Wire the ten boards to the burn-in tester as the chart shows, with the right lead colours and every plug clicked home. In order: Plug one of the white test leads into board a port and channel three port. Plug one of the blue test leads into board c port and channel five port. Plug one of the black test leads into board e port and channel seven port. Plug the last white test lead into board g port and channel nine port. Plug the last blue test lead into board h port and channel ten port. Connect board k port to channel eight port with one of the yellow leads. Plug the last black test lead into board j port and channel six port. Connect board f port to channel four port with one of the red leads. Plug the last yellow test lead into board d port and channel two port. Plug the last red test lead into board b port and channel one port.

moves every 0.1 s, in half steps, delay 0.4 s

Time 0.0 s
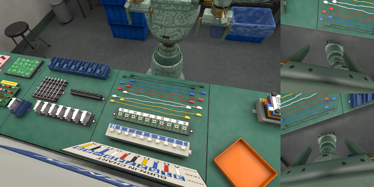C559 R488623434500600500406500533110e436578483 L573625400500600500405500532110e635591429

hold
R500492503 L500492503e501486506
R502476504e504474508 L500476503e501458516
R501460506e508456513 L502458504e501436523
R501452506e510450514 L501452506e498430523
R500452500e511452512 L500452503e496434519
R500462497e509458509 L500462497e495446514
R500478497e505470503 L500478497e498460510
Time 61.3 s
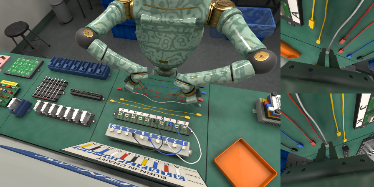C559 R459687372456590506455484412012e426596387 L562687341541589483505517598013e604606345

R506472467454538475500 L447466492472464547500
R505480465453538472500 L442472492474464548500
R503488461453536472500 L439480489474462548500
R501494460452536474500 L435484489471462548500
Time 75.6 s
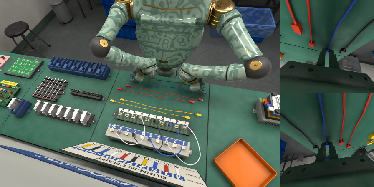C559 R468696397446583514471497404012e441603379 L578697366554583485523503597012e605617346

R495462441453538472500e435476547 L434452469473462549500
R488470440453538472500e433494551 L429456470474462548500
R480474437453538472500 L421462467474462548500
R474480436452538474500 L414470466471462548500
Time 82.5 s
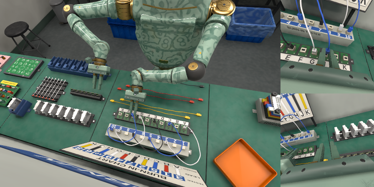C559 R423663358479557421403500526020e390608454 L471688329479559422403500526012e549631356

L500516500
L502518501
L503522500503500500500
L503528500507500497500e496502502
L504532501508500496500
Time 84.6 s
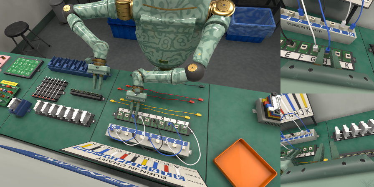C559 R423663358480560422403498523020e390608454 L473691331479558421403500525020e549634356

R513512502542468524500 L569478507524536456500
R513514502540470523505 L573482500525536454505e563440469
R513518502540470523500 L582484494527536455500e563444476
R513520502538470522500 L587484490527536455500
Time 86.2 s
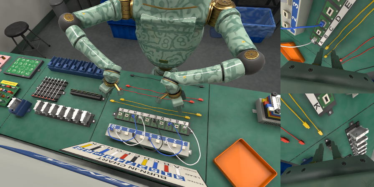C559 R434681359458591504453482414025e412594400 L539681328534592480498522598025e588607342

R503540502513490506500 L517544497509514484500
R502530501 L508536499502504494500
R500516500 L502518501
hold
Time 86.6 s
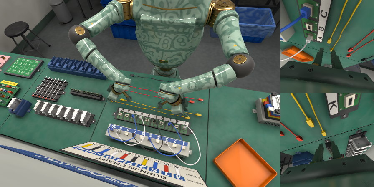C559 R435689359446583515469497405025e420600391 L546688327553583485522504597025e583611343

L500500500
hold
R500500503500500500494 L502500501500500500494
R501508506 L503508502500502500500
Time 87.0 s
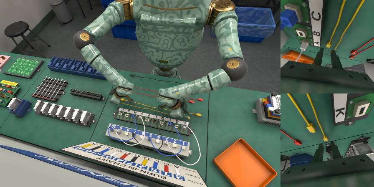C559 R435694359444581517472500404025e423606389 L548694326557581485526500597025e580617343

R499518509500500503500e499522502 L505518503
R500524507e494532505 L503526502
R499526504e498532503 L502526501
R499520502e499520502 L500520500
R500510500 L499512502
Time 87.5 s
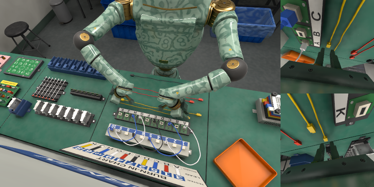C559 R435696360444581516472500404019e423608389 L548696327557581484527500596019e581618343

R502504501
hold
hold
R500500500500500500481 L502498501500502500481
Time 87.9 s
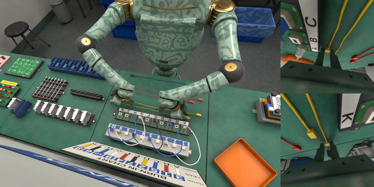C559 R435700360443580517472500404019e423612389 L549701327557581484527500596019e580621344

hold
R502498501
L500500500
R503488500497502498500 L494488501500498503500
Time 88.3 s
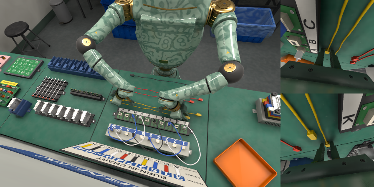C559 R435701360443580517472500404012e423613389 L549701327557581484527500596019e580622344

R508468499493504495500 L488468504498494506500
R512446496484512491500 L477448506490486518500
R512430494468526483500 L462434505481474531500
R509428491458534476500 L452432506476466542500e532458496
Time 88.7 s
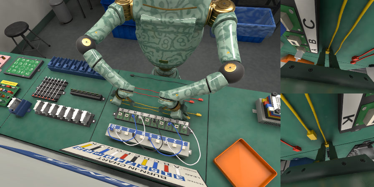C559 R435700360444581516472499404012e422612389 L548700327556581484527500596013e580621344

R505434493455536473500 L445442508475462546500
R499442494455538473500 L440452509477462547500
R495448494455538473500 L434458510474462548500
R491454496455536473500 L428466513474462548500
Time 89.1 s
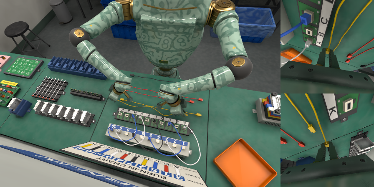C559 R438689359453588508459487410012e417605393 L542689327544588482513513598013e583614343

R487458498453536472500 L420472513474462548500
R484464499453536472500 L411478516475462546500
R481468499455536473500 L404484518475464546500
R477474501454536475500 L400492518474464548500
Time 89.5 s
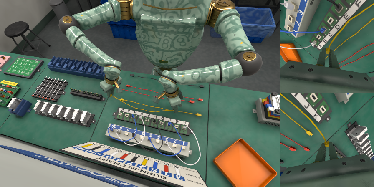C559 R437676357473595484429469436012e402598412 L526679330515595471472532591013e588608342

R476478500454536475500 L394496519474462548500
R476482500455536473500 L397500518474462548500e419534514
R477484501453536472500 L402502514472462547500e419542522
R479486502454536475500 L410502510472462547500e420542527
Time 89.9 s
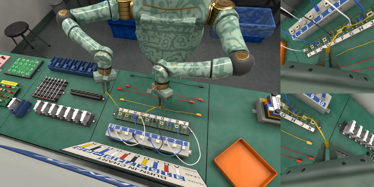C559 R433669357483589457410469471012e393602431 L506675333493589455437532571013e578609343

R482488502454536475500 L418502509472464547500
R481488499460532477500 L418504499476468542500
R482488495471522485500 L410504486482478529500
R484490491484512491500 L417506469490488515500
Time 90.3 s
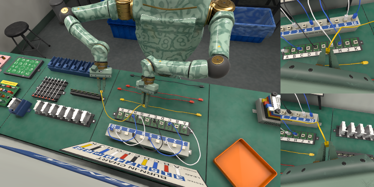C559 R428665357484573434401484506012e390607446 L484675336481573435412517544013e560616347

R489492488 L440506450495496507500e455502530
R493494485 L467506425e480490511
R498498486 L489506397e498492499
R498500489 L504504393e506496495
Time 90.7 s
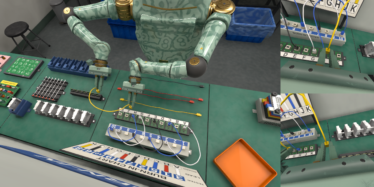C559 R425663356480560423403499525012e390610451 L468676334479560423404501527013e547623354

R497498493 L514502407e510496492
R501498498 L518502429
L518502449
L513500468
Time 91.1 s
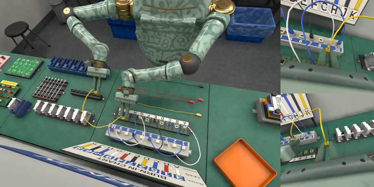C559 R423663353479559422403500525012e390610450 L461678313479559422403499526013e541622358

L508500486
hold
hold
hold
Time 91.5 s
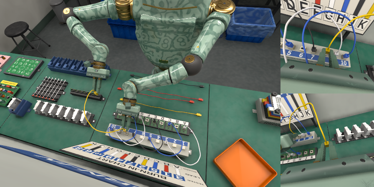C559 R423663353479559422403500525012e390610449 L464678302479559422403500526013e543622357

hold
hold
hold
hold
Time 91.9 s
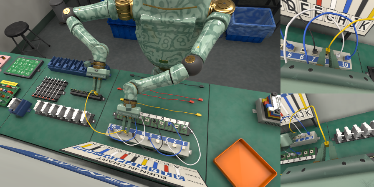C559 R423663353480559422403500525012e390610449 L464678301479558422403500526013e543622356

L500506503
L500514503501498498500
L500518503
L499518502
L500520500502500501500
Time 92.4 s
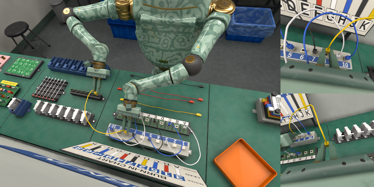C559 R423663353480559422403500525012e390610449 L464678301479559422403500526013e543623356

L500522500
L500534500506500499500
L500536500508500499500
L500534500
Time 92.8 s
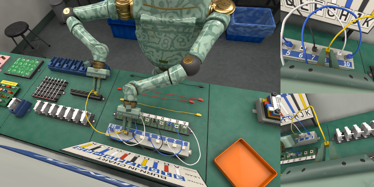C559 R423663353480559422403500525012e390610449 L464682302480559422403501525013e542625358

R496502495500500500500
L500534500511502498500
hold
hold
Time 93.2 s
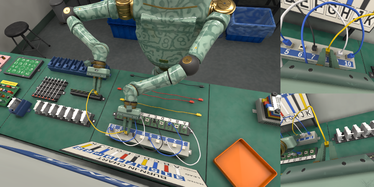C559 R423662353479559422403500525012e390610449 L464683302480558421403500525013e541626359

R499502494 L500516500506500499500
L502500501503500500500e502490494
L502496501500500500500
L502496501500500500510
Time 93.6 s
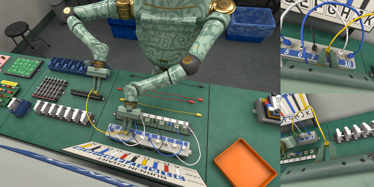C559 R423662353479559422403500525012e390610449 L464683302479558421403500525013e542626359

L502496501500500500508
hold
hold
L500498503
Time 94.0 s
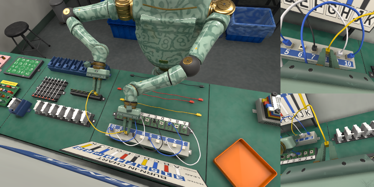C559 R423663352479559422403500525012e390610449 L464683302480558421403500525013e542625358

L506488523
L513478548
L523476579e528486478
L530478604e525490481
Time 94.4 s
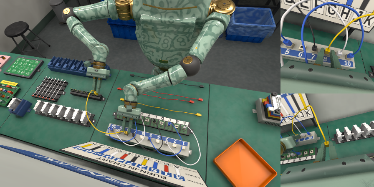C559 R423663353479559422403500525012e390610449 L464683302480559422403500525021e542625358

R502500501 L535482615e521500488
R506502499 L538484617e513508495
R523512494 L554486604e519510494
R546526490 L573484588e532508486
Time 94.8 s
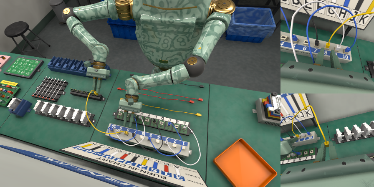C559 R423663353479559422403500525012e390610449 L467679312479559422403500525021e546623355

R574542481 L594482546e557500474
R593554475 L607482507e579490467
R596564464 L606482481e589480470
R586570458 L593484472e588480476
